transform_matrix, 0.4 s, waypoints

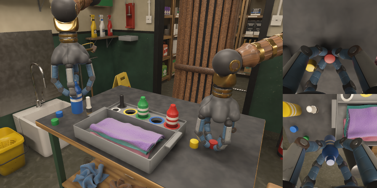R 806 -188 169, 0 0 -100, 71 70 0, 38, tips 0 -27 179, 29 0 179, -1 30 179, -29 0 179. L 620 289 20, 0 0 -100, -70 71 0, 24, tips 0 21 179, 22 0 179, 0 -22 179, -22 0 178. Base. Camera 1231 398 428, -77 -52 -37, -56 83 0
right matrix: -0.703 0.711 0.003 0.806 0.711 0.703 0.000 -0.188 -0.002 0.003 -1.000 0.169; gripper: 0.038; thumb: 0.000 -0.027 0.179; index: 0.029 0.000 0.179; middle: -0.001 0.030 0.179; ring: -0.029 0.000 0.179
left matrix: -0.712 -0.702 -0.001 0.620 -0.702 0.712 -0.003 0.289 0.003 -0.001 -1.000 0.020; gripper: 0.024; thumb: 0.000 0.021 0.179; index: 0.022 0.000 0.179; middle: 0.000 -0.022 0.179; ring: -0.022 0.000 0.178
base: 0.000 0.000 0.000

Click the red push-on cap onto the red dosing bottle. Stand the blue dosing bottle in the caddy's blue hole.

right matrix: -0.704 0.710 0.000 0.760 0.710 0.704 0.003 -0.046 0.002 0.002 -1.000 0.169; gripper: 0.023; thumb: 0.000 -0.020 0.176; index: 0.016 0.000 0.174; middle: 0.000 0.019 0.174; ring: -0.019 0.000 0.174
left matrix: -0.712 -0.702 -0.001 0.620 -0.702 0.712 -0.004 0.290 0.003 -0.002 -1.000 0.020; gripper: 0.009; thumb: 0.000 0.013 0.174; index: 0.010 0.000 0.173; middle: 0.000 -0.010 0.173; ring: -0.012 0.000 0.173
